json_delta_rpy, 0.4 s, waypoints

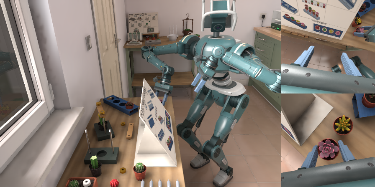R 465 -47 823, 46 13 -88, 27 -96 0, 54. L 421 215 1005, 41 -29 -87, -57 -82 0, 75. Base. Camera 1224 983 1475, -47 -78 -41, -84 54 -6

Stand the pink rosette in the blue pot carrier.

{"right": {"position": {"x": -0.5, "y": -25.8, "z": 49.1}, "rotation": {"roll": 0.0, "pitch": 0.0, "yaw": -1.3}, "grip": 0.47}, "left": {"position": {"x": -0.2, "y": 0.2, "z": 0.6}}}
